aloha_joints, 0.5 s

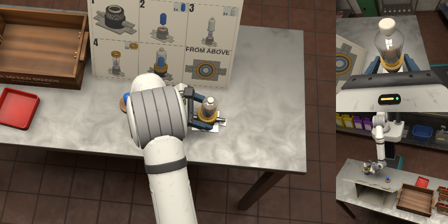R joints -13 56 98 120 -62 -30, 592 -51 52, -1 -79 -62, -100 0 2, 68. Torso joints 606. Camera 139 58 1192, 37 0 -93, 2 -100 0
[-0.229, 0.983, 1.709, 2.092, -1.080, -0.522, 0.62, 0.606]

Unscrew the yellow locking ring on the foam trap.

[-0.233, 0.921, 1.891, 1.766, -0.932, -0.429, 0.50, 0.606]
